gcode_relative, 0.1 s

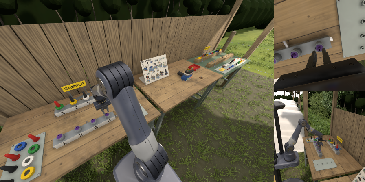R 507 79 975, -1 0 -100, 0 -100 0, 22. Base. Camera 11 108 1579, 62 -41 -67, -55 -84 0

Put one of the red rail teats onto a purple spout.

G91 G1 X0.0 Y-0.8 Z0.1
M100 (base) 0.0 4.3 0.0
